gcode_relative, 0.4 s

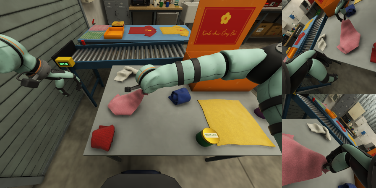R 548 -13 99, 5 0 -100, 100 0 5, 0, tips 11 30 104, 18 42 105, 4 44 107. L 478 291 171, -15 9 -98, -84 51 17, 34, tips 13 -16 104, 18 -62 105, 3 -63 105. Base. Head 0 36. Camera 213 2 473, 64 0 -77, 0 -100 0

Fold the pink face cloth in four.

T1 G91 G1 X6.9 Y-39.7 Z-21.5 A0.0 B0.0 C0.0 S0.0
T2 G91 G1 X-4.8 Y-15.1 Z-7.9 A0.0 B0.1 C2.7 S33.5
